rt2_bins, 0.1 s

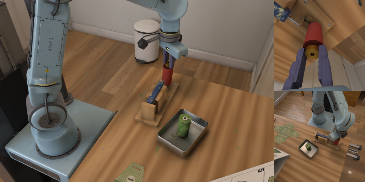R 364 301 939, 0 0 -100, -82 57 0, 22. Camera 559 -365 1419, -32 67 -67, 91 42 -1

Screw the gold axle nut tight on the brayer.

0 129 129 128 128 126 89 254
